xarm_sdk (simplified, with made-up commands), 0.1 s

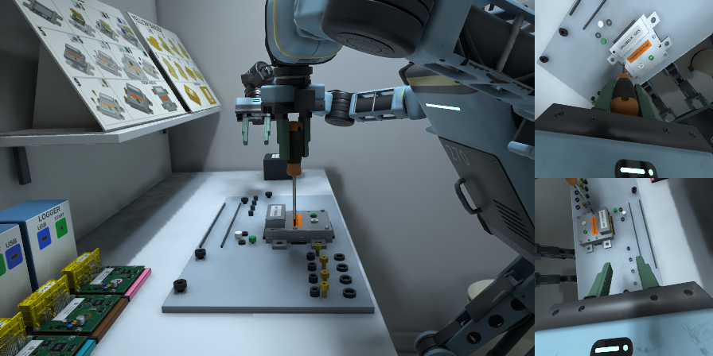R 555 -199 184, 0 66 -75, 100 1 1, 42. L 456 62 192, 1 0 -100, -81 -59 -1, 33. Base. Camera 451 759 308, 8 -97 -23, -100 -7 -4
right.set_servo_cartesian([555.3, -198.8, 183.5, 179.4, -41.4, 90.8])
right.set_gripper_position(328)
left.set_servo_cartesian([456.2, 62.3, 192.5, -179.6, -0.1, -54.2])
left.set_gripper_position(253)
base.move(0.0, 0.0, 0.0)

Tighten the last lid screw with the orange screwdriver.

right.set_servo_cartesian([555.3, -198.8, 183.4, 179.4, -41.4, 90.8])
left.set_servo_cartesian([456.1, 62.3, 192.4, -179.4, -0.5, -27.2])
left.set_gripper_position(2)
base.move(-0.1, 0.1, 0.0)
